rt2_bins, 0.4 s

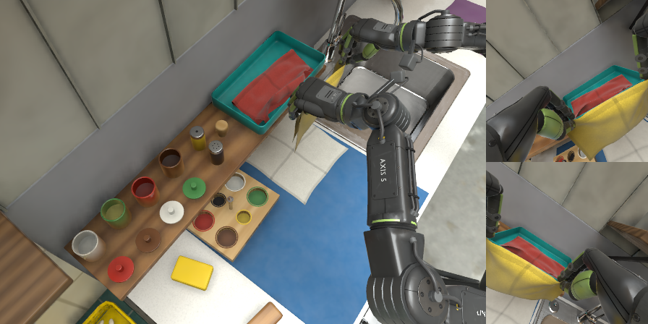R 630 -86 364, 36 10 -93, 93 0 36, 0, tips 14 38 124, 25 45 124, 5 49 126, -12 47 121, -28 49 109. L 629 98 367, 36 -9 -93, -93 0 -36, 0, tips 16 -34 124, 22 -48 125, 4 -47 125, -12 -47 122, -28 -49 109. Base. Camera 428 584 1038, 29 -38 -88, -79 -61 0

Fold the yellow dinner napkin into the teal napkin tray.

0 140 129 156 127 117 128 255 128 128 128 128 128 128 128 128 128 128 128 128 128 128 128 141 129 155 128 115 128 255 128 128 128 128 128 128 128 128 128 128 128 128 128 128 128 128 128 128
